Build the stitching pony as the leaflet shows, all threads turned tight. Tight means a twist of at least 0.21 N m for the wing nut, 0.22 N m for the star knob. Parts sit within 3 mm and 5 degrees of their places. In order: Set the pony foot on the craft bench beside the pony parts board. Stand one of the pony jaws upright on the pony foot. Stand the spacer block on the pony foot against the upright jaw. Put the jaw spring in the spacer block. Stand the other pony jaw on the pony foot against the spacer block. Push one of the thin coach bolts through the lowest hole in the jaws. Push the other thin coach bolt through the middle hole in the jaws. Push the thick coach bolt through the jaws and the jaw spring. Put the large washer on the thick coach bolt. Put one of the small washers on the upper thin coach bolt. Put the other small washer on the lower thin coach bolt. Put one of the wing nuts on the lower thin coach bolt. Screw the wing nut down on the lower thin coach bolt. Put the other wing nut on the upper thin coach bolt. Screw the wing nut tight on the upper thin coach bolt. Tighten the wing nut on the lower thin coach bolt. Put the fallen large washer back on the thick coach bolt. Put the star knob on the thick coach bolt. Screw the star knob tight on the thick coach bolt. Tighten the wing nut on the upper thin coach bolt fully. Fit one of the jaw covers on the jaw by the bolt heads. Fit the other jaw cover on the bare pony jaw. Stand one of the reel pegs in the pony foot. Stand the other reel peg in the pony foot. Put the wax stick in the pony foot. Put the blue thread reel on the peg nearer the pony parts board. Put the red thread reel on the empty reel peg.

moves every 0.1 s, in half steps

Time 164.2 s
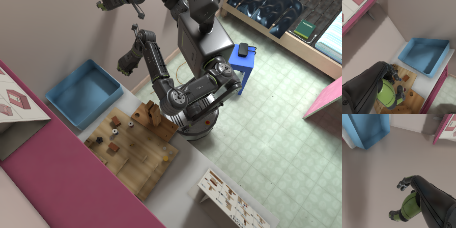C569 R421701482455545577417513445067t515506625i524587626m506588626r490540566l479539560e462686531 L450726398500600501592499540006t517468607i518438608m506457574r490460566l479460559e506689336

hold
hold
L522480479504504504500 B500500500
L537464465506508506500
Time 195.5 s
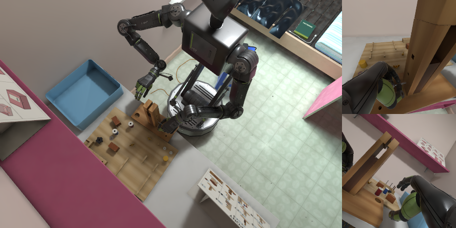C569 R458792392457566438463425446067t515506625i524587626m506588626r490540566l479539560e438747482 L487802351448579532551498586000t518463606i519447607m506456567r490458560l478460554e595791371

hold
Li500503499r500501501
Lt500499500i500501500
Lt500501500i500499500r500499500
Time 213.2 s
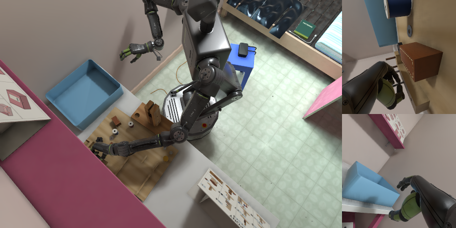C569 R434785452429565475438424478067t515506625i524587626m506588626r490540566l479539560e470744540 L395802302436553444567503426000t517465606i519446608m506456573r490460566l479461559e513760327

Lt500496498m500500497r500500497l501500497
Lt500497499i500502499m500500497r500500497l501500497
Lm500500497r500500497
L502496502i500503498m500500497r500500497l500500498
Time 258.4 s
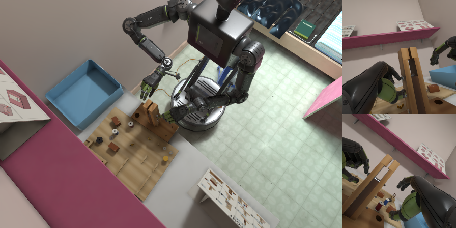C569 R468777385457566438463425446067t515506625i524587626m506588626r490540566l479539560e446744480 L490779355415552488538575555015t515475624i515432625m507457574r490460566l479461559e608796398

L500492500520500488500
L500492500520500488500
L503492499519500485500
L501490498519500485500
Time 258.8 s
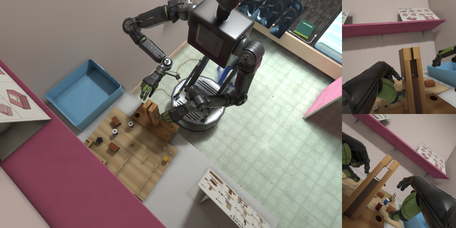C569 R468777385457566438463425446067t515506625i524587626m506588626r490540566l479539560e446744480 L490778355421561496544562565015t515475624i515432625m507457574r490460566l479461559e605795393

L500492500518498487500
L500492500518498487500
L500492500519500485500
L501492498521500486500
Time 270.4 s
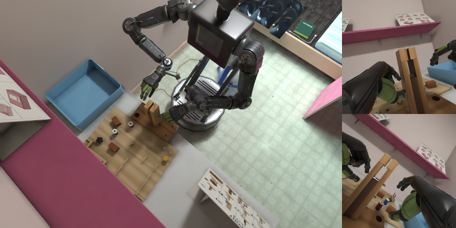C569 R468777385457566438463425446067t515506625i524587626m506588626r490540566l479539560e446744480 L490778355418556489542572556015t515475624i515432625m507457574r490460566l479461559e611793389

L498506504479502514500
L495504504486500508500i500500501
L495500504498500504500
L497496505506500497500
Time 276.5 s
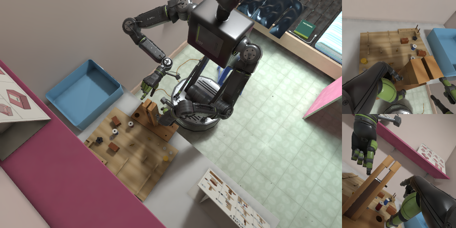C569 R468777385457566438463425446071t515488623i515604624m506544574r490540566l479539560e446744480 L488771357469572563549456575015t515475624i515432625m507457574r490460566l479461559e574771364

hold
R504474500510502499500t500508502i499496501 L515490492
R504448500522502498500t500516502i499488501 L530482487
R502428501528502499500t500515501i500488500e486436483 L541484500e529502488
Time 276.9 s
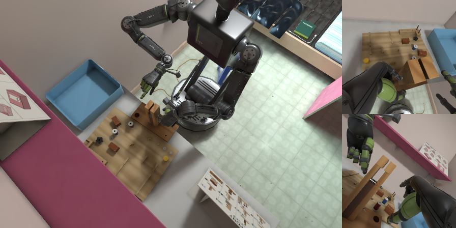C569 R468770385457572446461431439056t515499625i515595626m506544574r490540566l479539560e445740479 L491769356469571563550456575015t515475624i516432625m507457574r490460566l479461559e576771363

R495418504534502500500t500505500i500491499e485420485 L545490518i499500500e539504487
R485412510538500502500t500502499i500498499e487414500 L541496529e541504488
R473412517537496504500t500504500i500497500e489412519 L531498531e531506494
R458418523536492506500t500502500i500500501e491416541 L518498521e514504499
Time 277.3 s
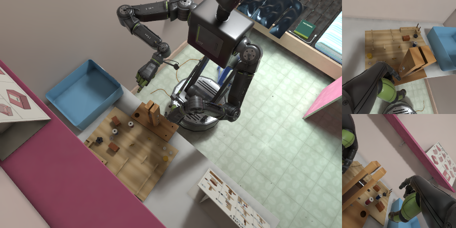C569 R464752388456583466464449422047t515504624i515589625m506544574r490540566l479539560e442722479 L499768361469572562550456575015t515475624i515432625m507457574r490460566l479461559e584773360

R446424528535490507500t500501500e494430556
R435432531532484508500i500501500e500442571
R430444533529480509500
R426460532525478509500
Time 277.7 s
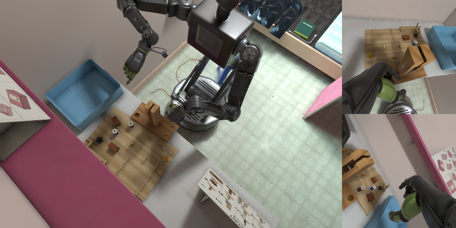C569 R449739395454586480477466409048t515504624i515589625m506544574r490540566l479539560e442709493 L499769361469572563550456575015t515475624i515432625m507457574r490460566l479461559e585773361

R422472530523474508500
R420490529523472508500
R421500528519470506500
R426514523519468503500
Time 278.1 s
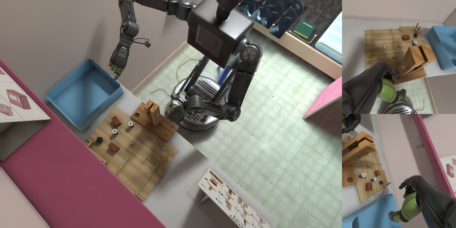C569 R432738401455587483499480402048t515504624i515589625m506544574r490540566l479539560e443709506 L499768362469572563550456575015t515475624i515432625m507457574r490460566l479461559e585773360

R427526522517468502500
R430538516516468500500
R434546512514466499500
R439554508514466499500
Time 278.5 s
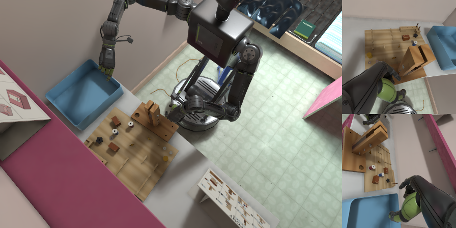C569 R416747404460590482523491403048t515504624i515589625m506544574r490540566l479539560e444712509 L499768362469572563550456575015t515475624i515432625m507457574r490460566l479461559e585773360

R443562505514466496500
R449570502514466496500e490520456
R455574498512468495500e491522450
R462564498512474495500
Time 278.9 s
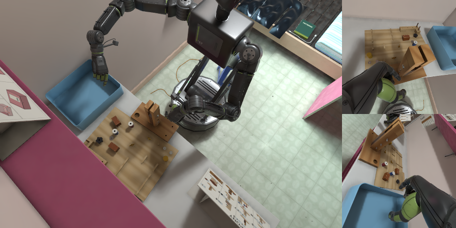C569 R405763405468593482545498411048t515504624i515589625m506544574r490540566l479539560e442717501 L499768362469572563550456575015t515475624i515432625m507457574r490460566l479461559e585773360

R474548497509480496500
R489526499504488497500
hold
R502496501
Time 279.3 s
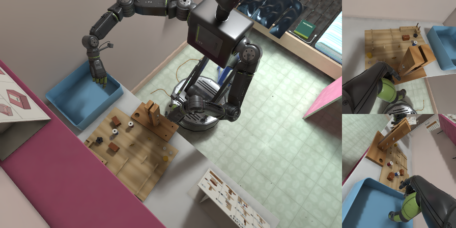C569 R402768404471594483551500414048t515504624i515589625m506544574r490540566l479539560e441720495 L499768362469572563550456575015t515475624i515432625m507457574r490460566l479461559e585773360

hold
hold
hold
hold
R504496500
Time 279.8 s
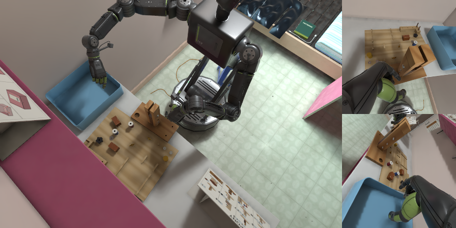C569 R402768404471594483551500414048t515504624i515589625m506544574r490540566l479539560e441720495 L499768361469572563550456575015t515475624i515432625m507457574r490460566l479461559e585773360

R505496498
R505496498
hold
hold
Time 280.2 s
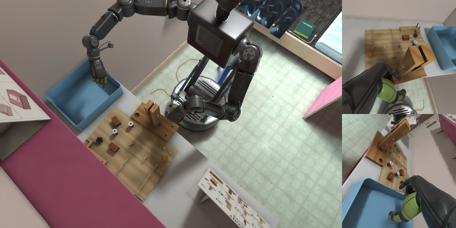C569 R403768404471594483551500414048t515504624i515589625m506544574r490540566l479539560e441720494 L499768362469572563550456575015t515475624i515432625m507457574r490460566l479461559e585773360

hold
B502500503
B507499514
B514497529
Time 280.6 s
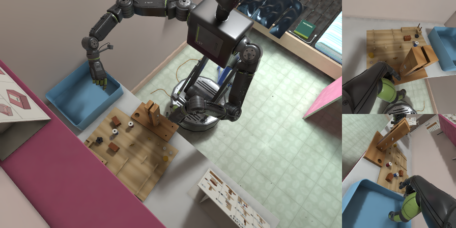C569 R403768399471594482553500415048t515504624i515589625m506544574r490540566l479539560e440720492 L501768359467572562548456576015t515475624i515432625m507457574r490460566l479461559e585773360

B521496545
B528495557
B532495565
B534495569
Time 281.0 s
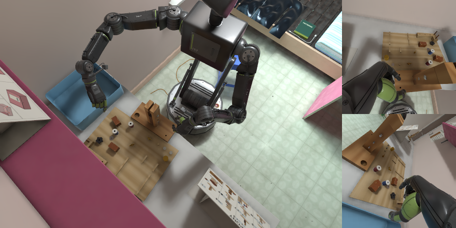C569 R406768362475594477567500426048t515504624i515589625m506544574r490540566l479539560e428720463 L509769340457572555533456583015t515475624i515432625m507457574r490460566l479461559e593773357

L504498501502500501500 B534495568
B532495565
B527496555
B521497544
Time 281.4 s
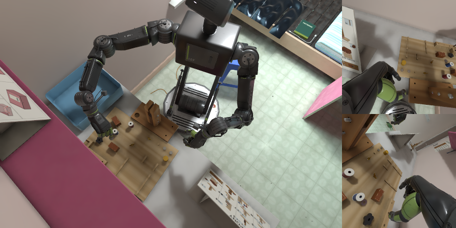C569 R417768325480594473580500440048t515504624i515589625m506544574r490540566l479539560e420720428 L523769323447571547518455588015t515475624i515432625m507457574r490460566l479461559e602773355

B514498529
B506499513
hold
hold
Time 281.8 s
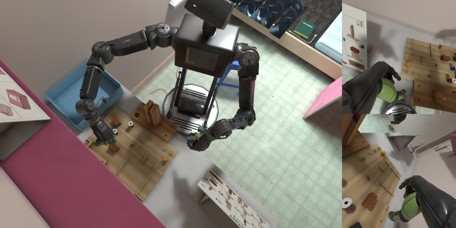C569 R421768319481594472582500442048t515504624i515589625m506544574r490540566l479539560e418720418 L526768320446571545515456588015t515475624i515432625m507457574r490460566l479461559e605773354

hold
hold
hold
hold
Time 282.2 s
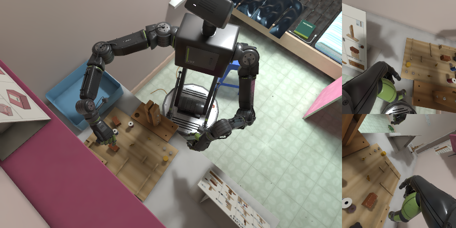C569 R421768319481594472582500443048t515504624i515589625m506544574r490540566l479539560e419720417 L526769320446571545515455588015t515475624i515432625m507457574r490460566l479461559e605773354

hold
hold
hold
R501522502498502504500
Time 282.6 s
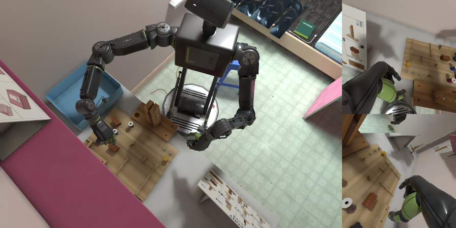C569 R421768319480594472582500442048t515504624i515589625m506544574r490540566l479539560e419720417 L526768320446571545515456588015t515475624i515432625m507457574r490460566l479461559e605773354

R501548502496502508500
R502570503
R501580502498502504500
R498584501498500501500
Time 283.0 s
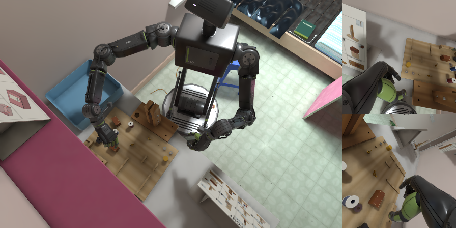C569 R420785319476593471581502441048t515504624i515589625m506544574r490540566l479539560e419726418 L526768320446571545515456588015t515475624i515432625m507457574r490460566l479461559e605773354

R498580501500498497500e510534487
R498566501504498495500
R500546500504498495500
R501522502
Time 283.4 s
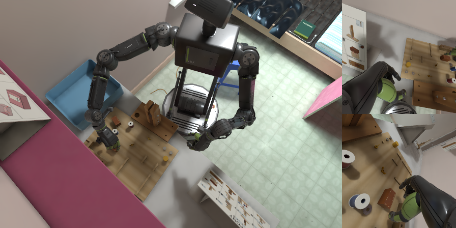C569 R419798319480594473582501442048t515504624i515589625m506544574r490540566l479539560e421732415 L526768320446571545515456588015t515475624i515432625m507457574r490460566l479461559e605773354

R504504502
hold
hold
R501512502
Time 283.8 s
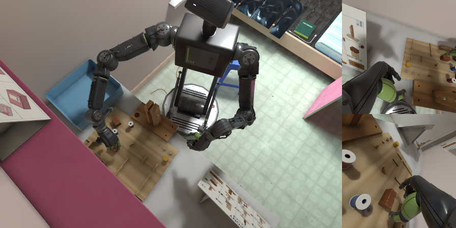C569 R419798319480594472582501442048t515504624i515589625m506544574r490540566l479539560e421733415 L526768320446571545515456588015t515475624i515432625m507457574r490460566l479461559e605773354

R503526500
R504528502
R504522502
R504520502
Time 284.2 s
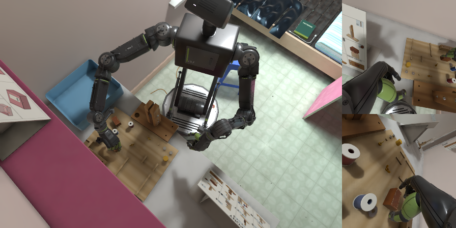C569 R420805320480594473582501442048t515504624i515589625m506544574r490540566l479539560e422736414 L526768320446571545515456588015t515475624i515432625m507457574r490460566l479461559e605773354

R503516500
R501508502
hold
hold
hold
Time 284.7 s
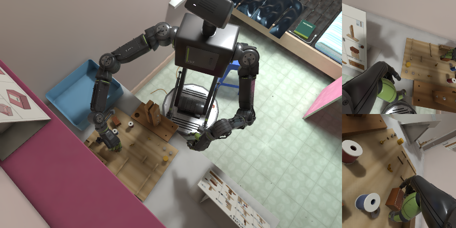C569 R420807320480594473582501442048t515504624i515589625m506544574r490540566l479539560e423738414 L526768320446571545515456588015t515475624i515432625m507457574r490460566l479461559e605773354

R503496500t500505500i500495500
hold
Rt500505500i500495500
Rt500505500i500495500
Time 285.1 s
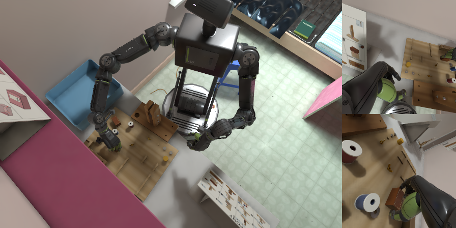C569 R420807319480594473582501442040t515509624i515584625m506544574r490540566l479539560e423738413 L526768320446571545515456588015t515475624i515432625m507457574r490460566l479461559e605773354

Rt500504500i500495500
Rt500504500i500495500
Rt500503500i500495500
Rt500502500i500497500
Rt500509499i501491499m500500498r500500498l500500498
Rt501516498i502485498m500500497r500500497l501500497
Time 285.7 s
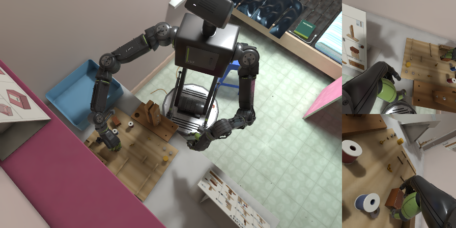C569 R420807319480594473582501442034t515513624i515579625m506544573r490540565l478539559e423738413 L526768320446571545515456588015t515475624i515432625m507457574r490460566l479461559e605773354

R504492499t501517498i502483498m500500497
R508486497t501518498i501481497m500500497r500500497l501501497
R516484488m500500497r500500497
R525490476m500500497l501500498
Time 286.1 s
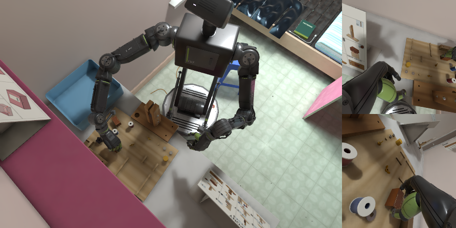C569 R422805317480594473582501442033t515513624i514578625m506544569r490540561l479540555e423737413 L526768320446571545515456588015t515475624i515432625m507457574r490460566l479461559e605773354

R530496470t501519497m500500497r500500497l500500498
R530500470e517498467
R521502479i503482497m500500497r500501497l500500498
R511504492
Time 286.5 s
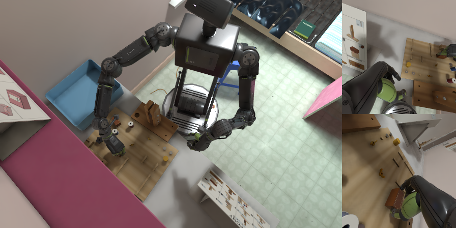C569 R427806311480594473582501443033t515513624i515579625m506544566r490540558l479540553e426737407 L526768320446571545515455588015t515475624i515432625m507457574r490460566l479461559e605773354

R503506500m500500497l500501498
Rm500501497r499501499
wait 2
Rt501514498i501486498r500501499l500501499
Rt500505500i500495500r501500500l500501500
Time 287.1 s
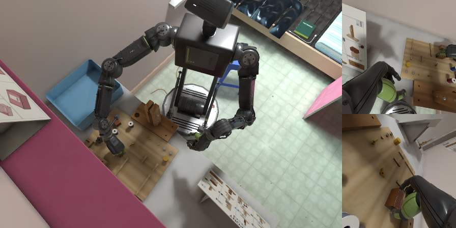C569 R426807312480594473582501442034t515513624i515579625m506545563r490542557l478541551e426738406 L526768320446571545515456588015t515475624i515432625m507457574r490460566l479461559e605773354

Rt500499500i500501500m500500501l500499500
Rt500497500i500503500r500499501l500499501
Rt500495500i500505500
Rt500491500i500510500m500499505r499500503l500500503
Rt500493500i500508500m500498507r500499504l501499503
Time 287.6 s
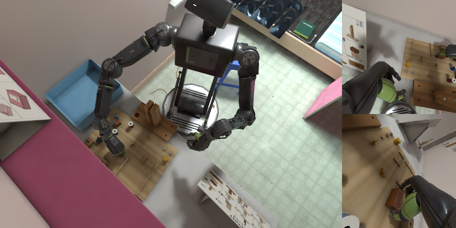C569 R426807312480594473582501442042t515508624i515585626m506545565r490541558l478540553e426738406 L526768320446571545515456588015t515475624i515432625m507457574r490460566l479461559e605773354

Rt500496500m500499508
Rm500500506r500499505l501499505
Rr500500504
R502494503t500501500m500500502
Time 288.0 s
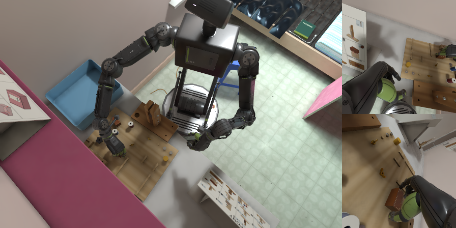C569 R426807312480594473582501442048t515504624i515590626m506544573r490540564l479539558e426738406 L526768320446571545515456588015t515475624i515432625m507457574r490460566l479461559e605773354

R504476502i500499500r500500502
R504456502l500500501
R504450502r500500501
R504456502
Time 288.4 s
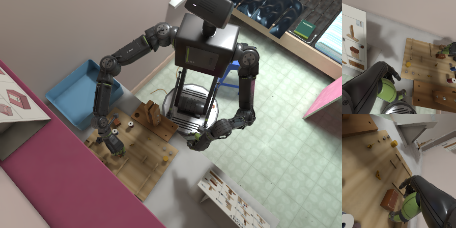C569 R427800312480594473582501442047t515504624i515589626m506543574r490540566l479539559e425734408 L526768320446571545515456588015t515475624i515432625m507457574r490460566l479461559e605773354

R501472502
hold
hold
hold
hold
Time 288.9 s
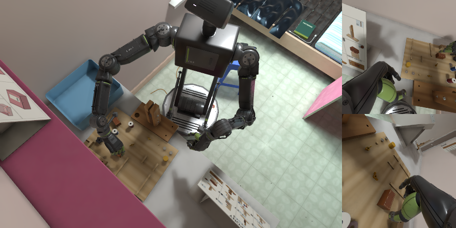C569 R426797312480594473582501442047t515504624i515589626m506543574r490540566l479539560e424733408 L526768320446571545515456588015t515475624i515432625m507457574r490460566l479461559e605773354

Rt500498500i500503500
Rt500493500i500508500
Rt500488500i500513499
Rt500486499i500513498
hold
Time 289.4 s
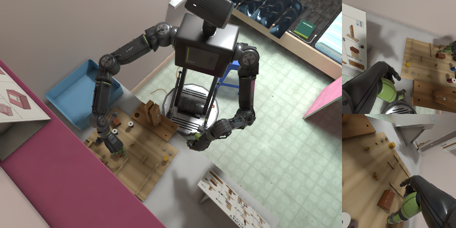C569 R427797312480594473582501442065t515493624i515602625m506543574r490540566l479539560e424733408 L526768320446571545515456588015t515475624i515432625m507457574r490460566l479461559e605773354

Rt500495499
hold
hold
hold
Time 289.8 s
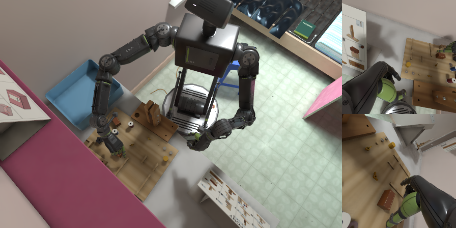C569 R427797312480594473582501442072t515488623i515605624m506543574r490540566l479539560e424733408 L526768320446571545515456588015t515475624i515432625m507457574r490460566l479461559e605773354

hold
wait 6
R489502516508506497500t500512502i500484501
R474508532517512492500t500514502i500483498
R461516555520518487500t500514501i500485495
